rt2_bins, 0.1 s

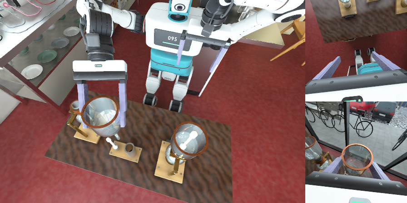R 705 -82 363, 76 26 -60, 33 -94 0, 89. L 348 135 317, 0 0 -100, 0 -100 0, 128. Base. Camera 806 80 721, -50 -13 -86, -29 96 2

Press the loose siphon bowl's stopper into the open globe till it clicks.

0 122 111 134 128 129 119 98 128 128 128 128 128 128 0 128 128 128
